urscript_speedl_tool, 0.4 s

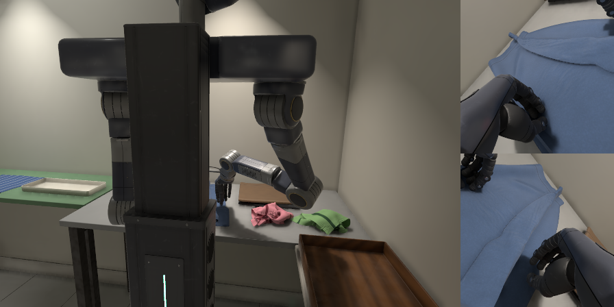R -35 436 1059, 1 100 0, -25 0 97, 12, tips 15 33 124, 21 60 125, 4 60 125, -13 60 122, -28 62 110. L -241 462 1095, 1 100 3, -40 3 -92, 5, tips 16 -37 123, 21 -58 125, 4 -57 125, -13 -53 122, -27 -55 109. Base. Camera 1259, 0 21 98, 100 -2 0

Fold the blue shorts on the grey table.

speedl(in_tool([0.000, 0.000, 0.000, 0.00, 0.00, 0.00]), a=5) # right
rq_move(223) # right
set_thumb([0.000, 0.000, 0.000]) # right
set_index([0.000, 0.000, 0.000]) # right
set_middle([0.000, 0.000, 0.000]) # right
set_ring([0.000, 0.000, 0.000]) # right
set_little([0.000, 0.000, 0.000]) # right
speedl(in_tool([0.003, -0.005, -0.010, 0.02, 0.00, 0.01]), a=5) # left
rq_move(232) # left
set_thumb([0.000, 0.000, 0.000]) # left
set_index([0.000, 0.000, 0.000]) # left
set_middle([0.000, 0.000, 0.000]) # left
set_ring([0.000, 0.000, 0.000]) # left
set_little([0.000, 0.000, 0.000]) # left
set_base([0.000, 0.000, 0.000])
